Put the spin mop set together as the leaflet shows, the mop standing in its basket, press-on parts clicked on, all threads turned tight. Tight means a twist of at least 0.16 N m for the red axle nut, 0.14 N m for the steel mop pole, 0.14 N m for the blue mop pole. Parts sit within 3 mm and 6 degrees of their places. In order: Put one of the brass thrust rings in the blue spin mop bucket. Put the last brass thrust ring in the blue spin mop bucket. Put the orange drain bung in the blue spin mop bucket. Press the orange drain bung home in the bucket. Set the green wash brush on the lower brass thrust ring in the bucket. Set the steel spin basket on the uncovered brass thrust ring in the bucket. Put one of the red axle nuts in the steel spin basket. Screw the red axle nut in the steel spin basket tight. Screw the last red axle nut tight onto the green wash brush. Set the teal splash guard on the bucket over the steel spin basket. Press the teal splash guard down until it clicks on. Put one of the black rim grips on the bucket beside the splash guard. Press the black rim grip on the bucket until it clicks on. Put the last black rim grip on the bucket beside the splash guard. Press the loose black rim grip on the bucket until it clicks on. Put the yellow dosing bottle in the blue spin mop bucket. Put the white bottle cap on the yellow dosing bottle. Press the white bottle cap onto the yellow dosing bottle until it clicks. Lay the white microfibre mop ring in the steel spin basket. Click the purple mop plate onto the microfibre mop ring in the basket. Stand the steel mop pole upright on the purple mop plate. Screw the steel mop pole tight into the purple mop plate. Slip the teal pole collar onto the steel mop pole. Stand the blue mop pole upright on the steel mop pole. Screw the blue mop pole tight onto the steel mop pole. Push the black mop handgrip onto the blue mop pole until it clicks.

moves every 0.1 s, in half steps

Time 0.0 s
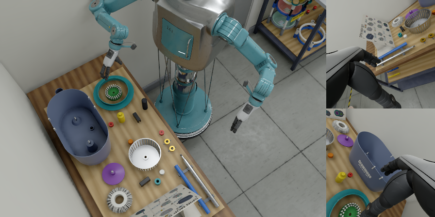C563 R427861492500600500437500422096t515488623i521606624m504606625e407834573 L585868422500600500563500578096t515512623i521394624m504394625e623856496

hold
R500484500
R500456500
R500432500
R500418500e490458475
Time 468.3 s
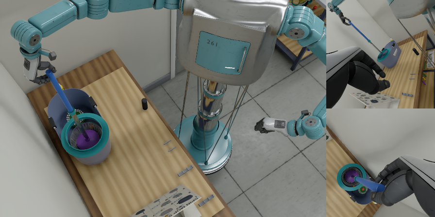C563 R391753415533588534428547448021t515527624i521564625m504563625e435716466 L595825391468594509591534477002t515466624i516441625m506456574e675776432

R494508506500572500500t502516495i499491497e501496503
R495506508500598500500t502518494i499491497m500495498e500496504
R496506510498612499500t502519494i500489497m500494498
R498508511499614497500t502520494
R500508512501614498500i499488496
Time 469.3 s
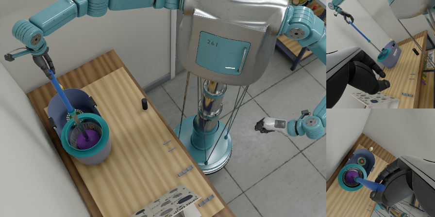C563 R391753416517588457478546586019t516528624i521563624m504562624e434715468 L595825391468594509591534477002t515466624i516441625m506456574e675776432

R503504502499568497500t500505499i500497500m500499500
R501498498499526497500t500499500i500501500m500501500
R499498497t500499500m500501500
Rt501498500i500502500m500502500
Rt501498500i500502500m500503500
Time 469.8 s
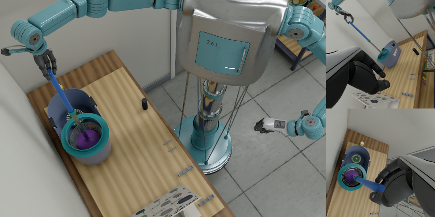C563 R391753416509588454497547588024t515525624i521565625m504564625e434715468 L594825391468594509591534477002t515466624i516441625m506456574e675776432

Rt501494500i500506500m500508500
Rt500494500i500507500m500508500
Rt500496500
Ri500504501m500503501
hold
hold
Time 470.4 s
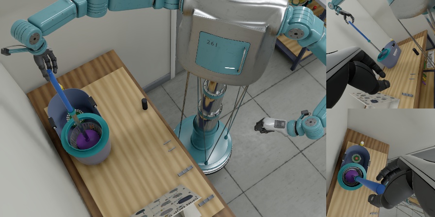C563 R391753416509588454497547588038t515520624i521573625m504573625e434715468 L594825391468594509591534477002t515466624i516441625m506456574e675776432

R497498498500456500500
R493498496500412500500
R492500495500392500500
R493500493500388500500
R494500491500386500500
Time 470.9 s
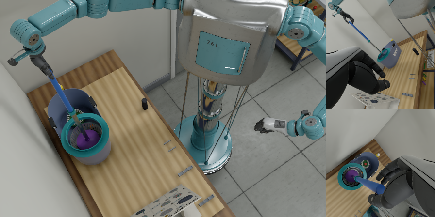C563 R390752416538588471439547564038t515520624i521573626m504573625e435715467 L594825391468594509591534477002t515466624i516441625m506456574e675776432

R496500491499386502500e500494500
R499500490499386502500e500492504
R502500489500388500500
R504500490500388500500
R504500490500386500500
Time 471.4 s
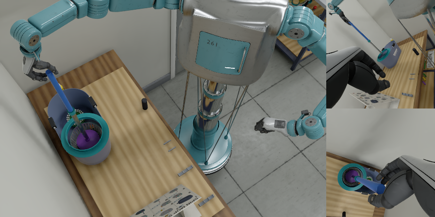C563 R390752415544588518414547480038t515520624i521573626m504573625e435715466 L595825391468594509591534477002t515466624i516441625m506456574e675776432

R504500493500386500500
R508500495500388500500
R509500496500388500500
R510500499500386500500e498500503
R510500499500386500500e500500504
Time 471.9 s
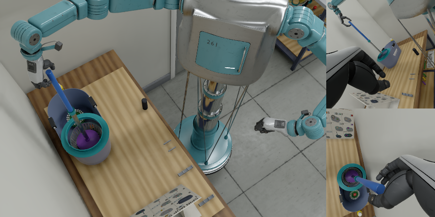C563 R391752415506588547475547415038t515520624i521573626m504573625e435716467 L594825391468594509591534477002t515466624i516441625m506456574e675776432

R511500502500388500500e498500503
R510500504500388500500
R507500507500388500500
R506500509500386500500
R505500510500386500500t500503501i500497500m501497500
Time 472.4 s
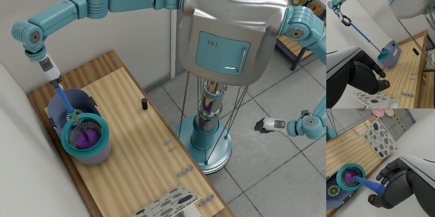C563 R392752415462588528560546435038t515520624i521573626m504573625e434717468 L594825391468594509591534477002t515466624i516441625m506456574e675776432

R504500509500388500500t500508501i500494500m501495500
R502502508500396500500t500510500m500495500e499496497
R500500504500434500500t500506500i500494500m500495500
R499500502502474501500t500505500i500495500m500495500
R500500500t500505498i500495499m500498499
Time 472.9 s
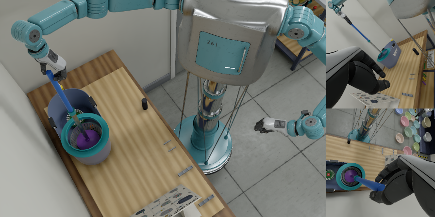C563 R392752416453588497588547491023t516528625i521566626m504566626e434717468 L594825391468594509591534477002t515466624i516441625m506456574e675776432

Rt501513496i500492497m500497498
R500500500500504500500t501515495i499492497m500497498
R501504498500520500500t501515495i499491497m500495498
R500506496500542500500t501515495i499490497m500494498
R497508493500572500500t501517495i499489497
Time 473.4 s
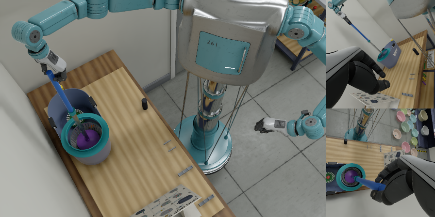C563 R392753416454588504586546478019t515531623i521564625m504566624e434717468 L595825391468594509591534477002t515466624i516441625m506456574e675776432

R494506491500596500500t502519494i499488496m501493498
R492506490502608501500t504521493
R491506492502610501500e500496504
R490506494502610501500e501494503
R488508497502610501500e501496503
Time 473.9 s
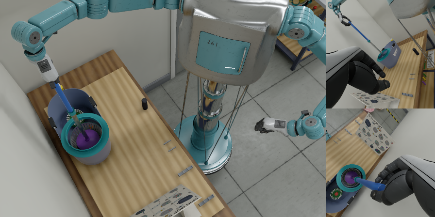C563 R392753415476589539534546418019t515531624i521563625m504565624e434717467 L595825391468594509591534477002t515466624i516441625m506456574e675776432

R487508499502610501500
R486508500502610501500
R486508500502610501500
R488508504503610499500
R489510507504610498500
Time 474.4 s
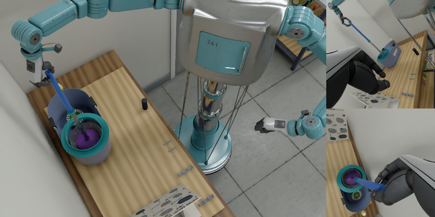C563 R391753415521589541449545427019t515531624i521563624m504565624e434716468 L595825391468594509591534477002t515466624i516441625m506456574e675776432

R490510508504610498500
R492510509503610499500e499494502
R494510510503610499500
R495510511502610497500
R498510511502612497500
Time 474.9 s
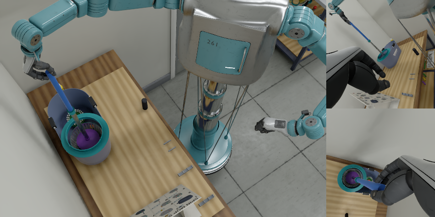C563 R390753415546589505411546503019t516530624i521563624m504565624e434715468 L595825391468594509591534477002t515466624i516441625m506456574e675776432

R501512510502612497500
R504512509500610496500
R504512509500610496500e500500500
R505512508500610496500
R506512506499610497500
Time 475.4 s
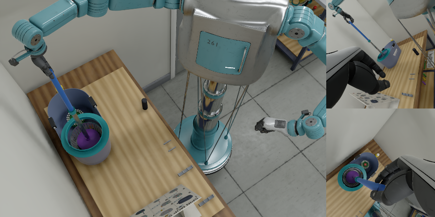C563 R391753416529589464455546576019t516530624i521563624m504565624e434715468 L595825391468594509591534477002t515466624i516441625m506456574e675776432

R505512503498602496500t502517495i500492498m500496499
R502506501498566496500t501506499i500497500m500499500
R498500499499526497500t500499500i500501500m500501500
R498500496i500501500m500501500
R499500497t500498500i500502500m500502500
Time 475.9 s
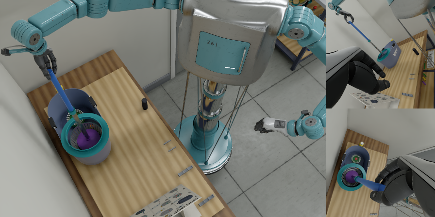C563 R391753416509588454497546589022t515528624i521564625m504566624e434716467 L594825391468594509591534477002t515466624i516441625m506456574e675776432

Rt500498500i500503500m500503500
Rt500493500i500507500m500506500
Ri500507500
Ri500506501m500504501
hold
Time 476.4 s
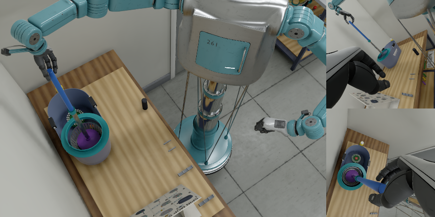C563 R391753416509588454497547588035t515521624i521572625m504572624e434716468 L594825391468594509591534477002t515466624i516441625m506456574e675776432

hold
hold
Rt500497500i500503500m500503500
Rt500491500i500508500m500508500
hold
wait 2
